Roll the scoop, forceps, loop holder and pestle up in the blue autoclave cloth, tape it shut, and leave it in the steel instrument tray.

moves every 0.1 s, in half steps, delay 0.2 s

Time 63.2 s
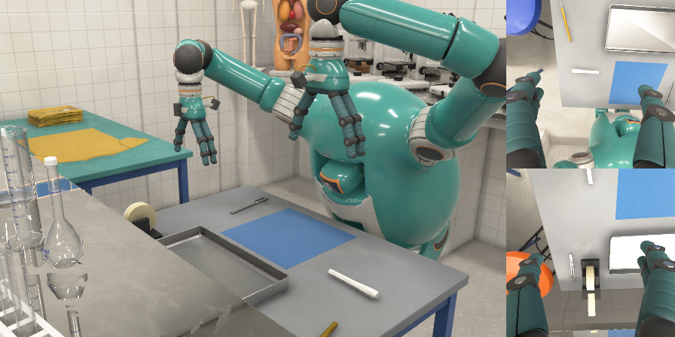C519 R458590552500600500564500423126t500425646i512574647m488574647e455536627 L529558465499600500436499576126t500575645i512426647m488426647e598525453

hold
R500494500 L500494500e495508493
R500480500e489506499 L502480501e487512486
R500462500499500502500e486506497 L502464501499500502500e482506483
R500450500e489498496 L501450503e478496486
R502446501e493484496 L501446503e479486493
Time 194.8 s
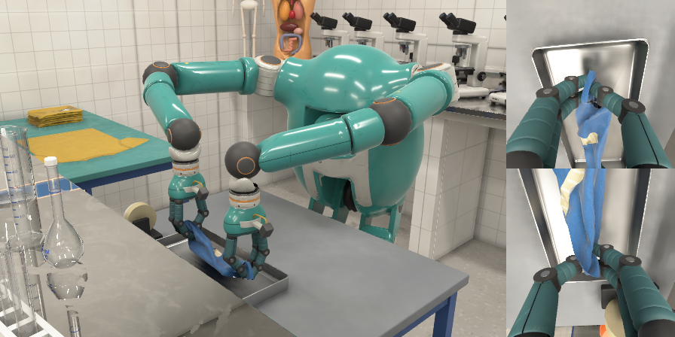C519 R458629512500600500422500437000t500491647i512503647m488504648e435548579 L493630471500600500416500446000t500506646i512494647m488494648e563557490

R501514502 L502512499
L500504500
R500500500
hold
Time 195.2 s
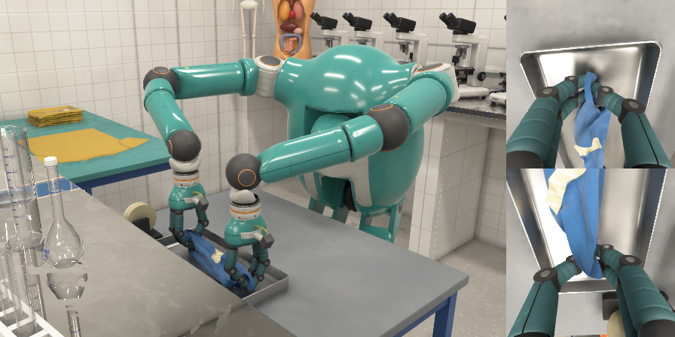C519 R458633512500600500422500437000t500491647i512503647m488504648e435550579 L493633471500600500416500446000t500506646i512494647m488494648e563559491

hold
Rt500513494i500491496m500489495 Lt500486493i500511495m500511495
Rt500504497i500501498m500500498 Lt500497497i500501498m500501498
Rt500489499i500516500m500515499 Lt500513499i500487499m500487499
Rt500481499i500522499m500517498 Lt500521499i500481499m500481499
Rt500481500i500522500m500521500 Lt500522500i500480500m500480500
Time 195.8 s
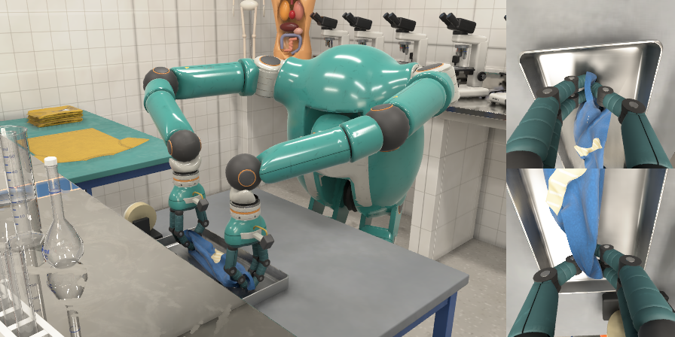C519 R458633512500600500422500437000t500489645i512507647m488507647e435550579 L493633471500600500416500446001t500509645i512491647m488491647e563559491

Lt500513500i500488500
Lt500505500m500494500
Rt500499500i500502500
hold
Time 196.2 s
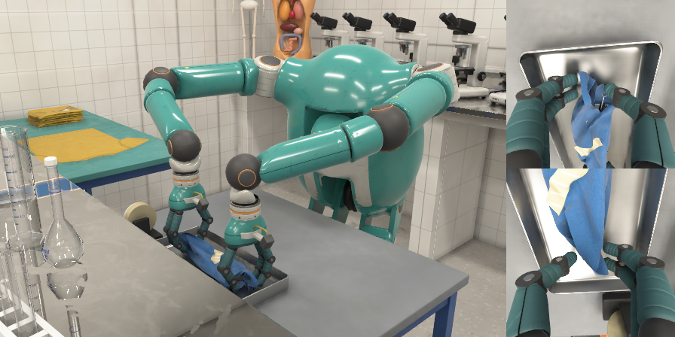C519 R458633512500600500422500437038t500471645i512527647m488526647e435550579 L493633471500600500416500446039t500529645i512473646m488473647e563559491

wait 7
R500498500 L500496500
R498492501 L502488499
R497482502 L502478496
R498468504 L504466495
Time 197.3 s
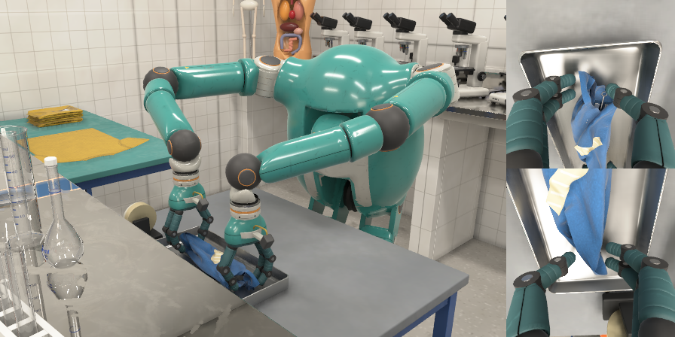C519 R458632512500600500422500437040t500471645i512528647m488528647e435550579 L493632471500600500416500446040t500529645i512472646m488472647e563559490

R496458505 L504456495
R494456506 L504452495
R495458507 L504454495
R496462505 L503462494
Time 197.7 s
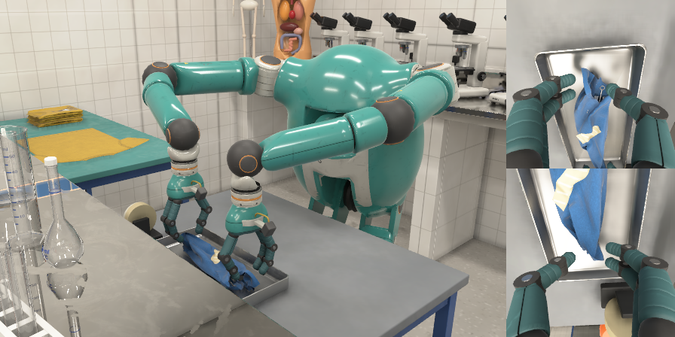C519 R457624513500600500422500437040t500471645i512528647m488528647e434546582 L494623470500600500416500446040t500529645i512472646m488472647e565554489

R498470504 L502472496
R499486503 L501484497
hold
hold
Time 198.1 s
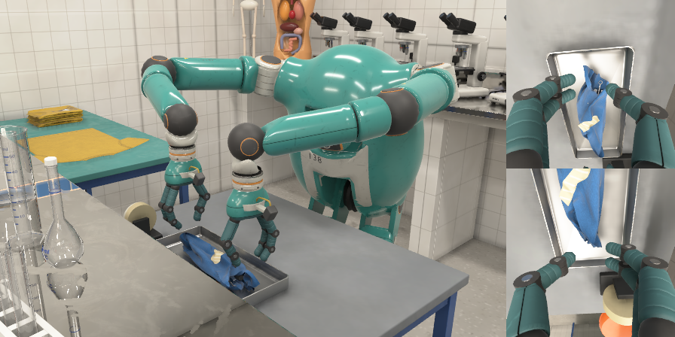C519 R457618514500600500422500437040t500471645i512528647m488528647e433543583 L494617469500600500416500446040t500529645i512472646m488472647e566550488

R505492513 L502504503t500498500i500501500m500501500
R511482526 L505506509t500495500i500505500m500505500
R513472539 L510508513
R517470546e491472536 L511508515t500495500i500505500m500505500
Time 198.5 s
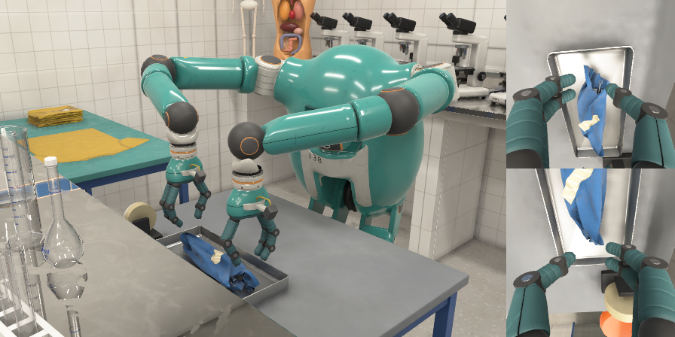C519 R458616517500600500422500437040t500471645i512528647m488528647e433542585 L495618470500600500416500446037t500527645i512474646m488473647e567550487

R523472551 L508510514t500495500i500505500m500505500
R530478556 L508510514t500495500i500505500m500505500
R535484561 L510510513t500495500i500505500m500505500
R539486563 L510508513t500495500i500505500m500505500
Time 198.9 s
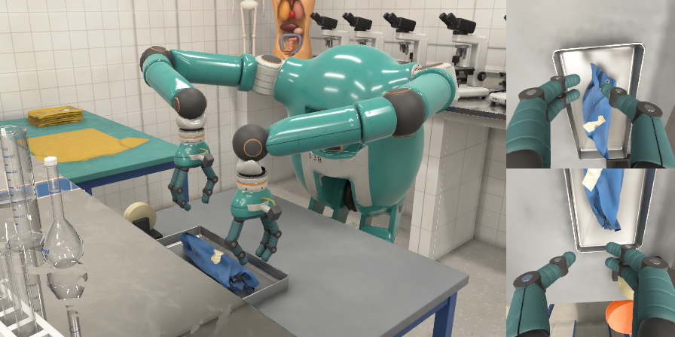C519 R464610529500600500422500437040t500471645i512528647m488528647e431537594 L497620473500600500416500446023t500520645i512481646m488480646e569551486

R542488564 L509508516t500495500i500505500m500505500
R540490560 L509510516t500495500i500505500m500505500
R536492553 L508514514t500495500i500505500m500505500
R529494541e500488516 L506518510t500495500i500505500m500505500e505500497
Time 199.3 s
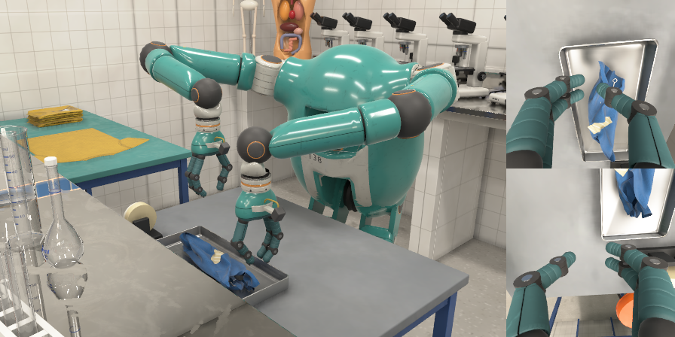C519 R472608542500600500422500437040t500471645i512528647m488528647e429535601 L499622476500600500416500446011t500514645i512486647m488486647e572551485

R516496523 L504524507t500495500i500505500m500505500
L502528503t500495500i500505500m500505500
R500500500 L496528498t500495500i500505500m500505500
L491522492i500505500m500505500
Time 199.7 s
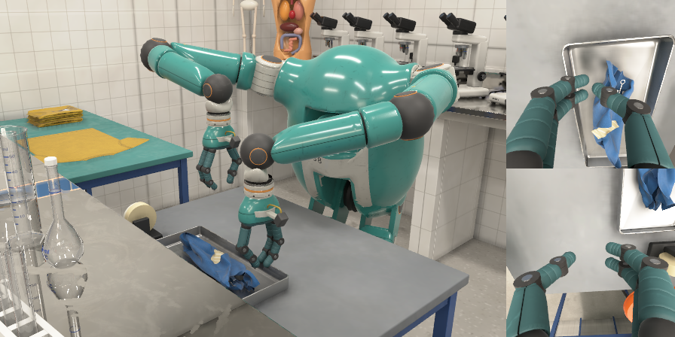C519 R475607547500600500422500437040t500471645i512528647m488528647e429533604 L500627478500600500416500446000t500508645i512492647m488492647e572553484

L483512487t500497499i500503499m500503499
L478506483t500493497i500506498m500506498
L476504482t500489495i500509496m500509496
L476502482t500489495
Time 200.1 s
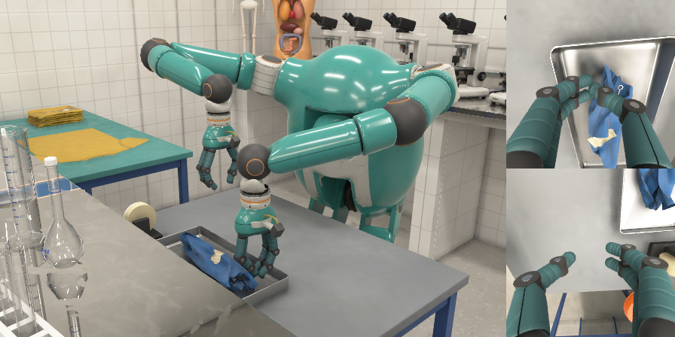C519 R475607547500600500422500437040t500471645i512528647m488528647e429533604 L496630474500600500416500446000t500504645i512496646m488496646e568555487

L477502481
L478502483
L481502483
L482502485498500501500
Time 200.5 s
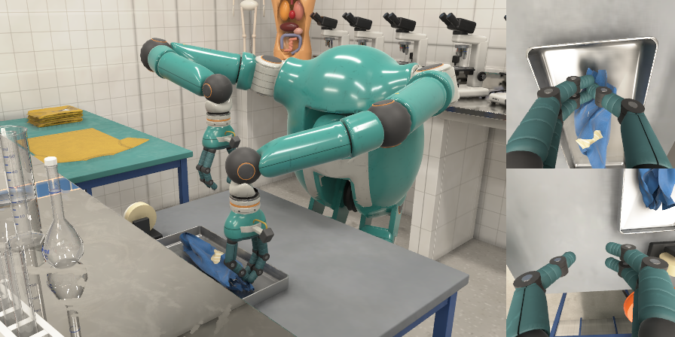C519 R475607547500600500422500437040t500471645i512528647m488528647e429533604 L491630471500600500416500446000t500503644i512497646m488497646e562557491

L484504488496500505500
L488504491495500507500
L492502491
L495498491498500504500
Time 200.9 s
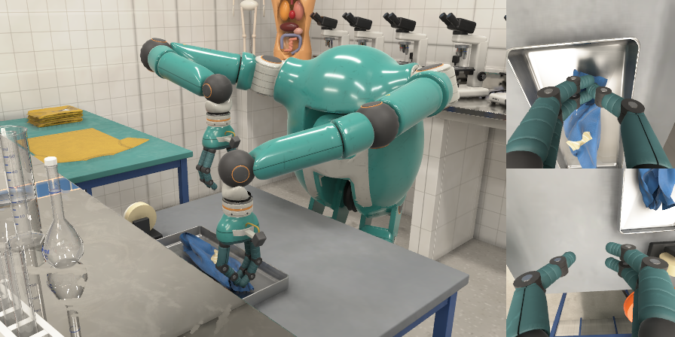C519 R475607547500600500422500437040t500471645i512528647m488528647e429533604 L488631468497600498416496446000t500503644i512497646m488496646e559559493

L495490496
L499480494498500501500
L502470492
L507464492501500497500
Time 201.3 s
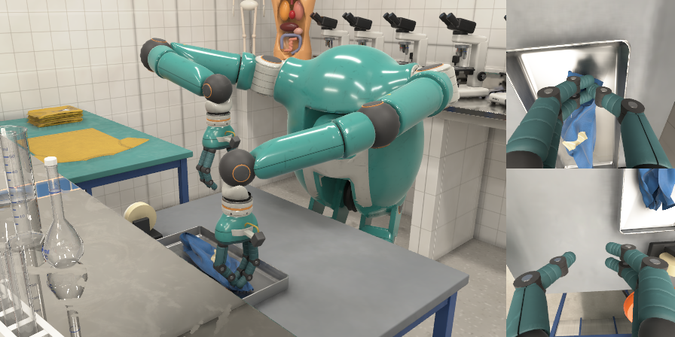C519 R475607547500600500422500437040t500471645i512528647m488528647e429533604 L487629467496600497416495446000t500503644i512497646m488496646e559558493

L516462495505500493500
L522462499507500492500
L526464501
L523472500
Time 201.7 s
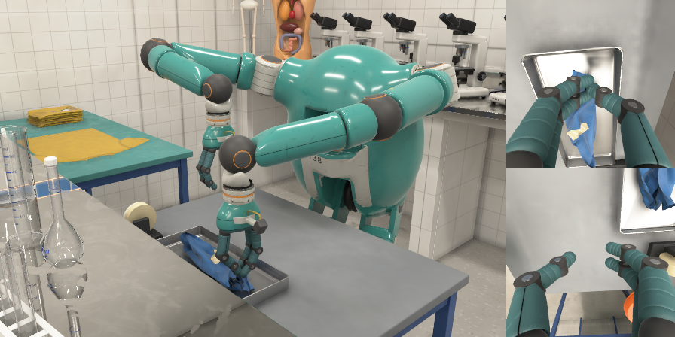C519 R475607547500600500422500437040t500471645i512528647m488528647e429533604 L491620466500600500416500446000t500503644i512497646m488496646e560553492

L514484501
Lt500492496i500506497m500506497
hold
Lt500494497i500505498m500504498
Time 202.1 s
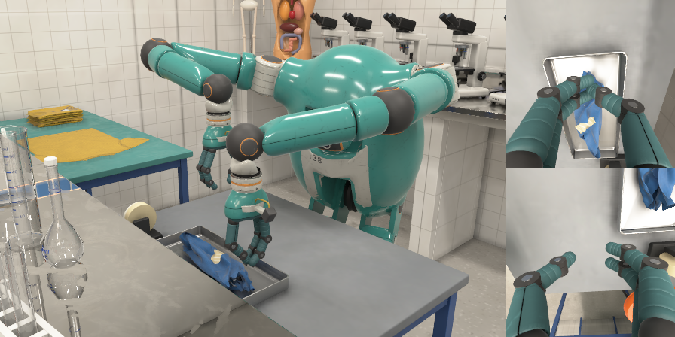C519 R475607547500600500422500437040t500471645i512528647m488528647e429533604 L494617466500600500416500446000t500503644i512497646m488496646e564550489

Lt500499500i500501500m500501500
Lm500501500
Lt500499500
hold
Lt500499499
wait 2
Lt500498499
hold
L498502501t500500499i500500499m500499500
L498504504t500509501i500491501m500491501
L499504505t500518501i500486500m500486500
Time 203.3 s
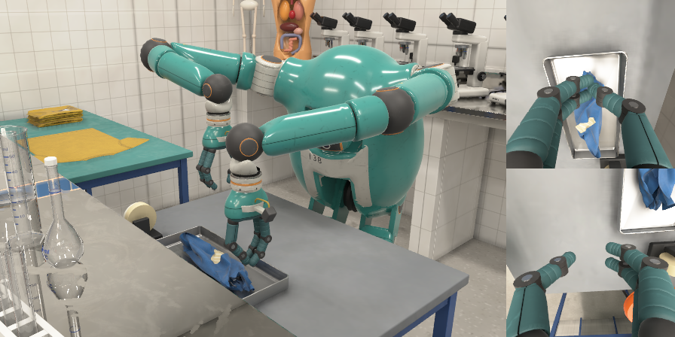C519 R475607547500600500422500437040t500471645i512528647m488528647e429533604 L493617466500600500416500446000t500505645i512495646m488495647e564550489

L498506508t500520501i500480500m500480500
L498506508t500514500m500485500
L497508511
L496508509
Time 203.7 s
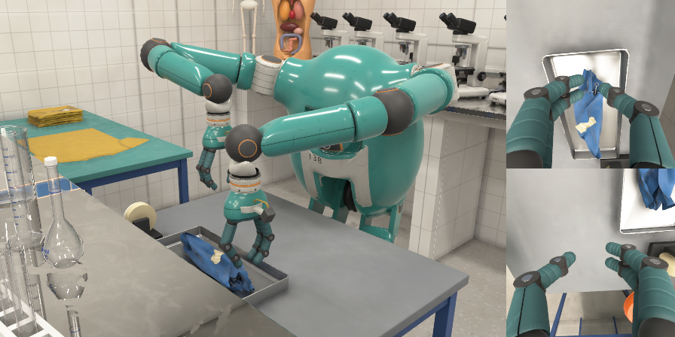C519 R475607547500600500422500437040t500471645i512528647m488528647e429533604 L493618468500600500416500446030t500525646i512478646m488477647e564551489

L496508509
L498506508
L499506510
L498508508
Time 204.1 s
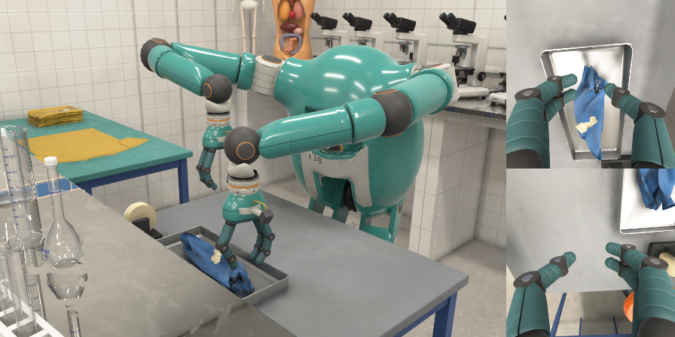C519 R475607547500600500422500437040t500471645i512528647m488528647e429533604 L492620470500600500416500446036t500527646i512474646m488474647e564552489

L497508506
L499508505
L499508503
L499508503
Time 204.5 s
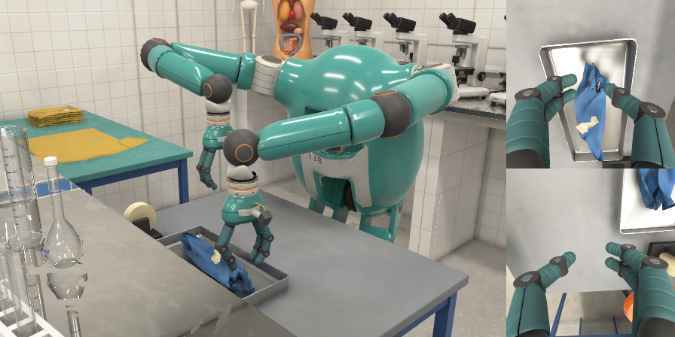C519 R475607547500600500422500437040t500471645i512528647m488528647e429533604 L492622471500600500416500446036t500527646i512474646m488474647e563552490

L498506501
L498504501
hold
hold
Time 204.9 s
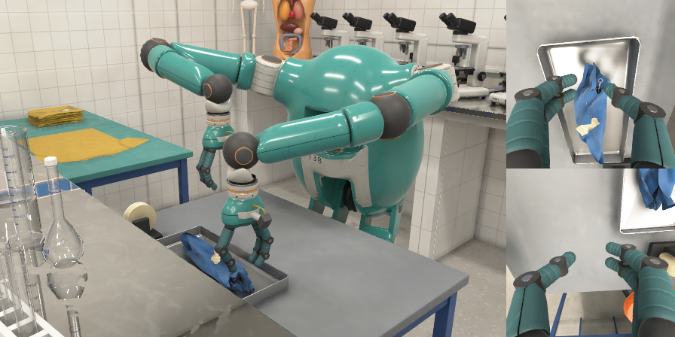C519 R475607547500600500422500437040t500471645i512528647m488528647e429533604 L492623472500600500416500446036t500527646i512474646m488474647e563553490

hold
L499508498
L498516497
L499524494
L499524494
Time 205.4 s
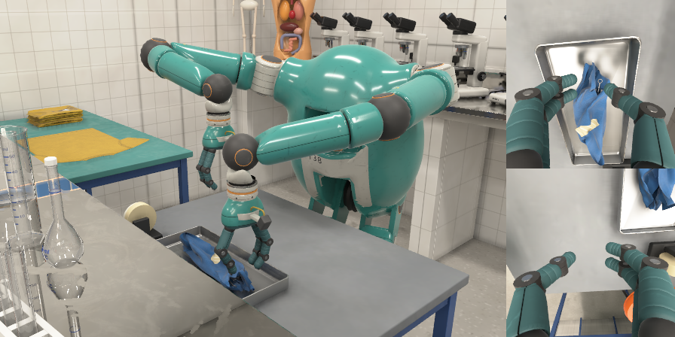C519 R475607547500600500422500437040t500471645i512528647m488528647e429533604 L491625471500600500416500446036t500527646i512474646m488474647e562554490

L500524496
L499520498
hold
hold
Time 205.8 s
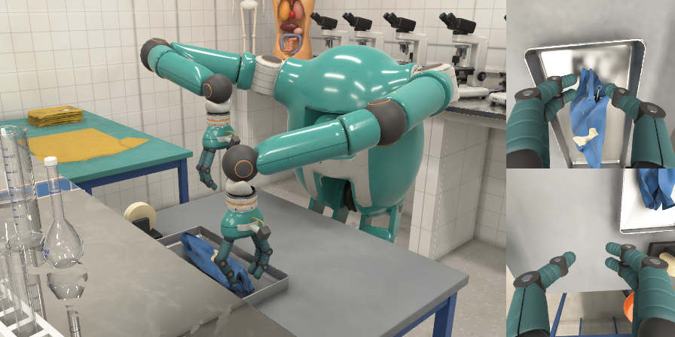C519 R475607547500600500422500437040t500471645i512528647m488528647e429533604 L491629470500600500416500446036t500527646i512474646m488474647e561557491

L500500500
Lt500494500i500505500m500506500
hold
Lt500494500m500506500
Lt500494500i500505500m500506500
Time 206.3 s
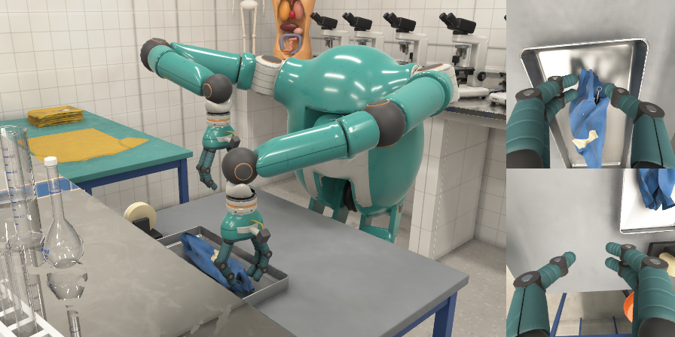C519 R475607547500600500422500437040t500471645i512528647m488528647e429533604 L491630470500600500416500446027t500522646i512478646m488479647e561557492

Lt500494500m500506500
Lt500494500i500505500m500506500
Lt500494500i500505500m500506500
Lt500494500i500505500m500506500
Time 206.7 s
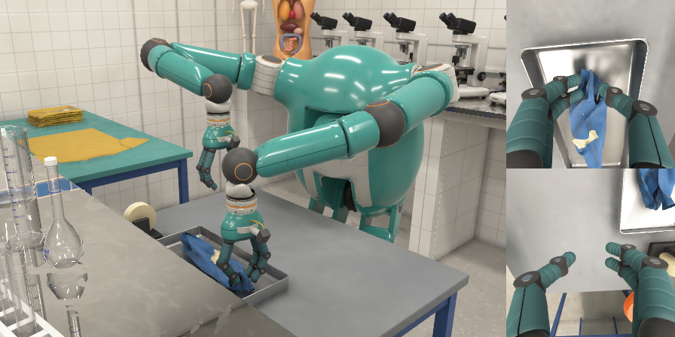C519 R475607547500600500422500437040t500471645i512528647m488528647e429533604 L491630470500600500416500446014t500515646i512483646m488485647e561557491

Lt500494500i500505500m500506500
Lt500494500i500505500m500506500
Lt500494500i500505500m500506500
Lt500494500i500505500m500506500
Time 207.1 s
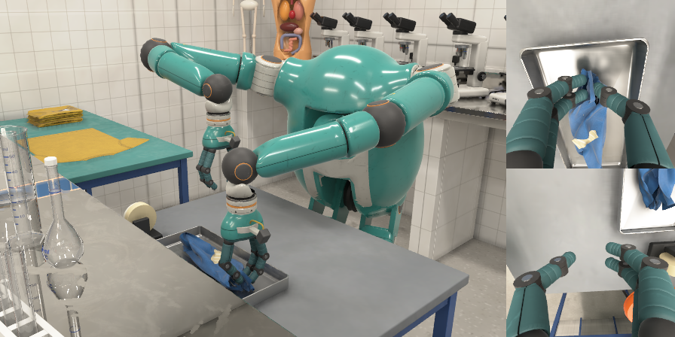C519 R475607547500600500422500437040t500471645i512528647m488528647e429533604 L491630470500600500416500446002t500509646i512488647m488491647e561557491

Lt500494500i500505500m500506499
Li500505500m500506499
Lt500497499i500506500
Li500507499
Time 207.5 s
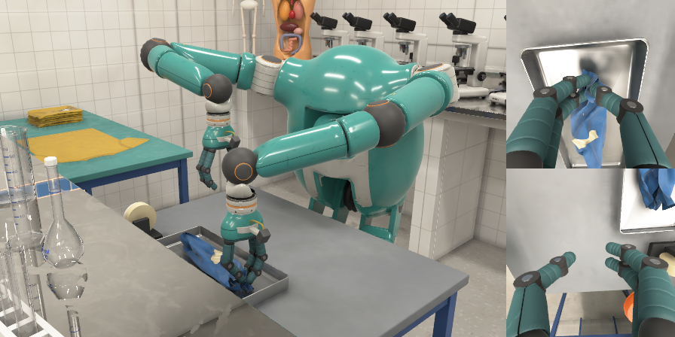C519 R475607547500600500422500437040t500471645i512528647m488528647e429533604 L491630470500600500416500446000t500505647i512492647m488494648e561557491

Lt500495498i500503499
Lt500491496i500505497m500507497
Lt500487494i500508496m500510495
Lt500486493i500510495m500512494
Lt500486493
hold
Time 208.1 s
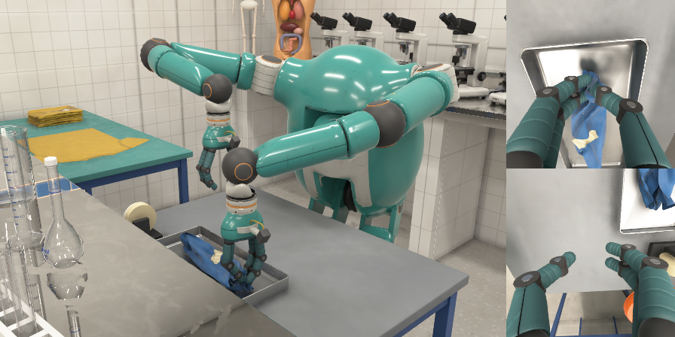C519 R475607547500600500422500437040t500471645i512528647m488528647e429533604 L491630470500600500416500446000t500505647i512493648m488495648e561557491

hold
hold
L495500496
L491500492
L486502492499500503500
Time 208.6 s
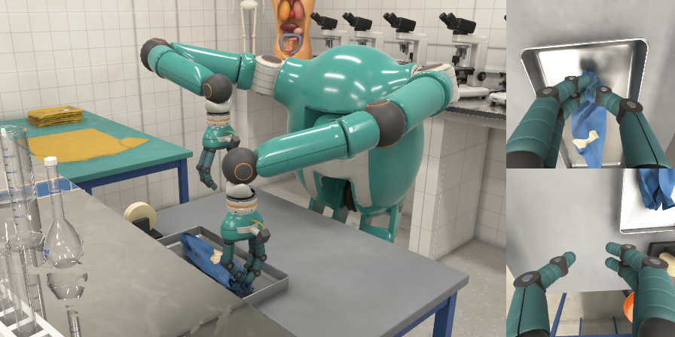C519 R475607547500600500422500437040t500471645i512528647m488528647e429533604 L491630470500600500416500446000t500505647i512494647m488495648e561558492

L483502491496500505500
L482502489495500507500
L483504491493500508500
L486506492493500508500
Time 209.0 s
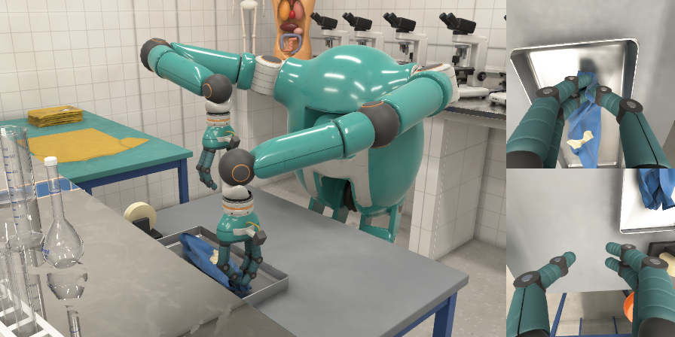C519 R475607547500600500422500437040t500471645i512528647m488528647e429533604 L488630468498600498416497446000t500505647i512494647m488495648e558558494

L489508493495500507500
L490508494
L491510496498500504500
L495510499
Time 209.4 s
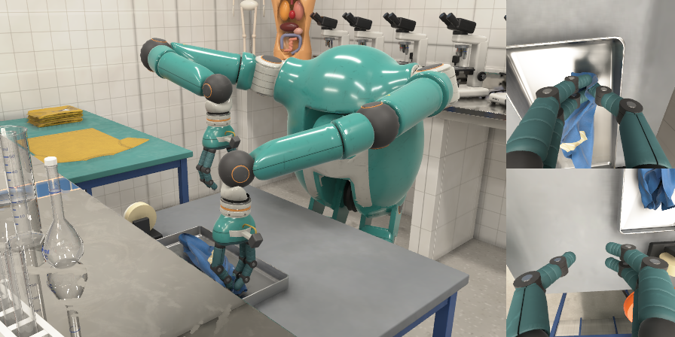C519 R475607547500600500422500437040t500471645i512528647m488528647e429533604 L485631466492600494416490446000t500505647i512494647m488495648e558559494

L500508500498500501500
L500504500
hold
L500502500
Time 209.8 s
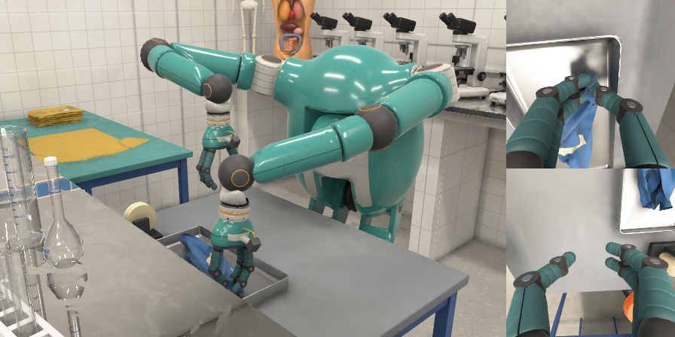C519 R475607547500600500422500437040t500471645i512528647m488528647e429533604 L484633466491599493416488446000t500505647i512494647m488495648e558560494

hold
hold
hold
hold
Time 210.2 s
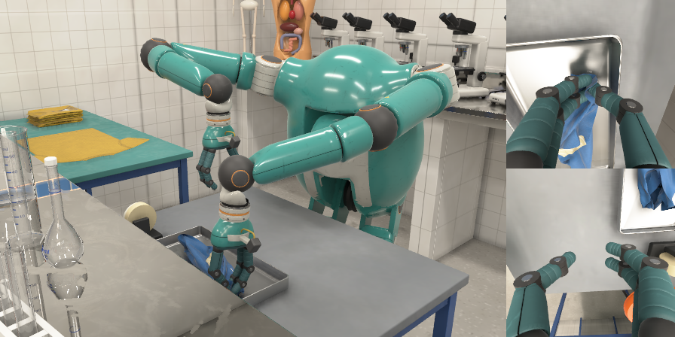C519 R475607547500600500422500437040t500471645i512528647m488528647e429533604 L484633466491599493416488446000t500505647i512494647m488495648e558560494

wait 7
Lt500487494i500509496m500511495
L503500501t500494496i500504498m500505497
Lt500505498i500496499m500495498
Lt500502499i500500499m500499499
L498494501t500511500i500492500m500490500
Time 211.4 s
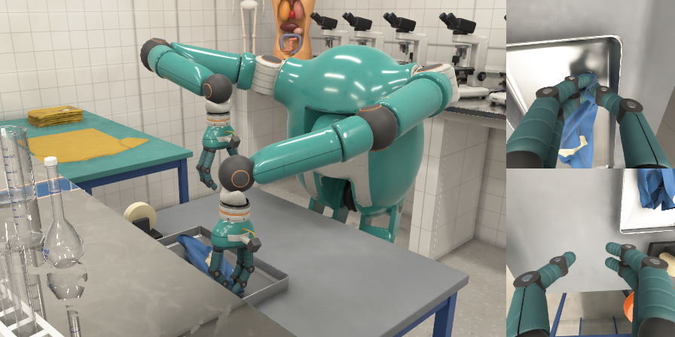C519 R475607547500600500422500437040t500471645i512528647m488528647e429533604 L484633466491599493416488446000t500506646i512493647m488495647e559560494

L498486501t500512500i500490500m500489500
L500478500t500509500m500491500
L502476499t500502500i500497500m500497500
L503472498t500507500i500492500m500492500
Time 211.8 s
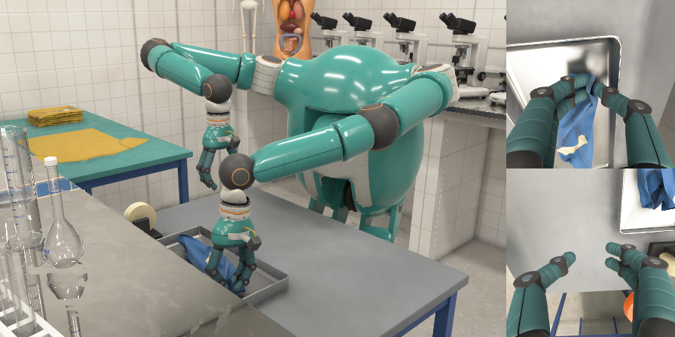C519 R475607547500600500422500437040t500471645i512528647m488528647e429533604 L484631466491599493416488446015t500517645i512485646m488485647e559558493

L506468499t500513500i500487500m500487500
L508466498
L511466498
L512468500
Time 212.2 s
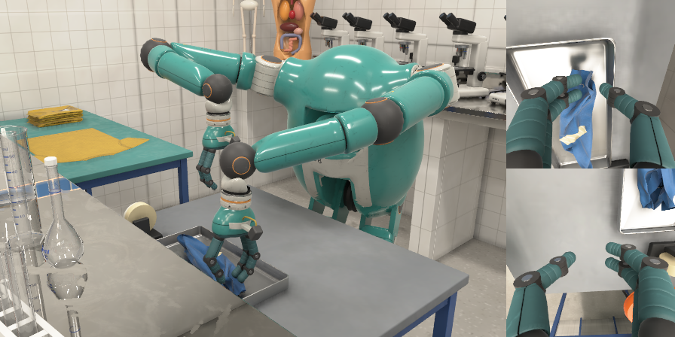C519 R475607547500600500422500437040t500471645i512528647m488528647e429533604 L485624466491599493416488446037t500528646i512474646m488474647e561554491

L512472500
L514476501
L514478501
L513482502
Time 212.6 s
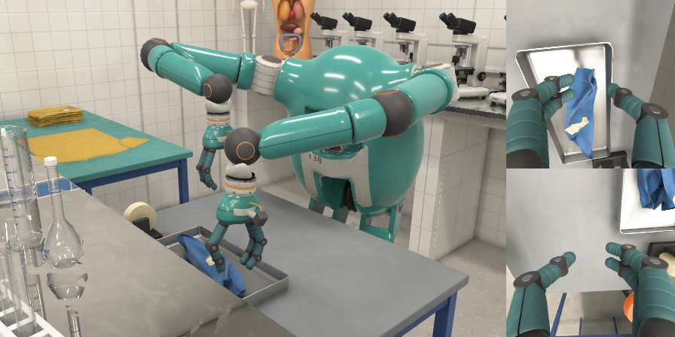C519 R475607547500600500422500437040t500471645i512528647m488528647e429533604 L488618466491599493416488446042t500530645i512471646m488471647e565550488

L510484501
hold
hold
hold
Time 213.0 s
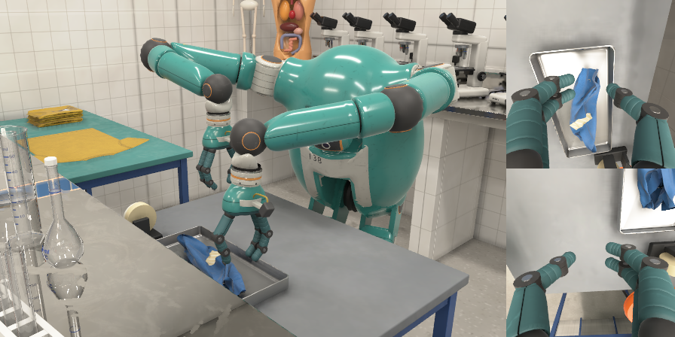C519 R475607547500600500422500437040t500471645i512528647m488528647e429533604 L490615466491599493416488446042t500530645i512471646m488471647e568548487

hold
hold
L514490504
L527480507
L540472509
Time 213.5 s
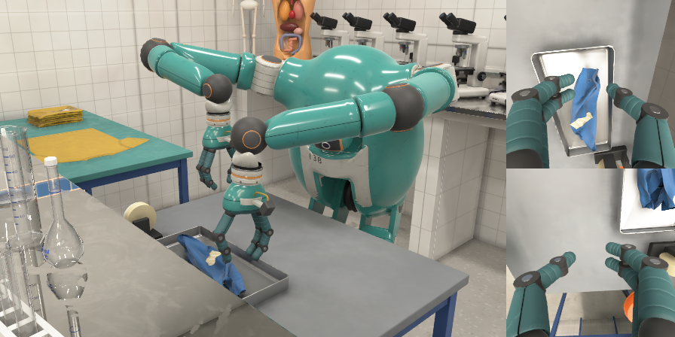C519 R475607547500600500422500437040t500471645i512528647m488528647e429533604 L491614467491599493416489446042t500530645i512471646m488471647e569548486

L548470511
L556472514502500499500
L561476518502500496500
L563482521505500493500
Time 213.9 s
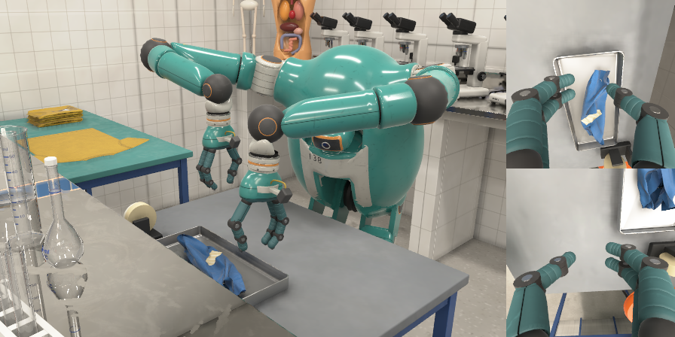C519 R475607547500600500422500437040t500471645i512528647m488528647e429533604 L503608470491599493416489446042t500530645i512471646m488471647e580543481

L567486524507500492500
L570488524507500492500
L570490524507500492500
L559492521507500492500
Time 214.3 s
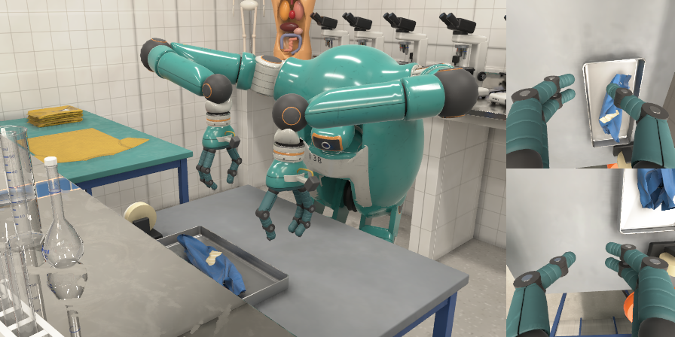C519 R475607547500600500422500437040t500471645i512528647m488528647e429533604 L517604475496600497416495446042t500530645i512471646m488471647e592539478

L547492517e533486497
L527496510502500496500e521488500
hold
L500502500502500499500
